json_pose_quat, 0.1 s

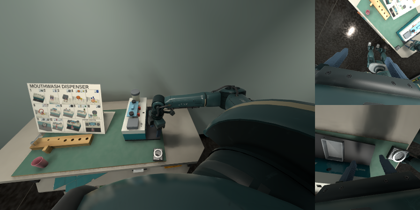R 406 -246 87, 2 10 -99, -99 13 -1, 68. L 392 278 620, 0 0 -100, 0 -100 0, 110. Base. Head -35 42. Camera 98 -48 618, 61 -43 -67, -57 -82 0
{"right": {"position": [0.406, -0.246, 0.087], "rotation": [0.042, -0.657, 0.752, 0.032], "gripper": 0.068}, "left": {"position": [0.392, 0.278, 0.620], "rotation": [0.000, -1.000, 0.000, 0.000], "gripper": 0.110}, "base": [0.000, 0.000, 0.000], "head": [-0.611, 0.733]}

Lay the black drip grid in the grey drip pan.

{"right": {"position": [0.372, -0.229, 0.087], "rotation": [0.024, -0.711, 0.702, 0.027]}, "head": [-0.610, 0.732]}
